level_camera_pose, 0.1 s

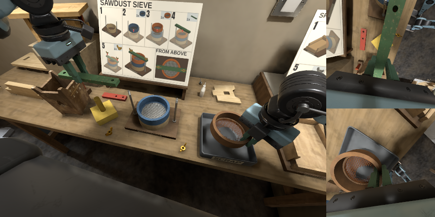R 268 381 174, 0 100 0, 56 0 -83, 9. L -271 258 348, 0 100 0, -22 0 -97, 27. Base. Camera 1251, 0 78 63, 100 0 0
R567595294500600500556500417009 L432565337500600500478500403027 B500500500

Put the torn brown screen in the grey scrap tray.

R567597294500600500556500417000 L432564337500600500478500403000
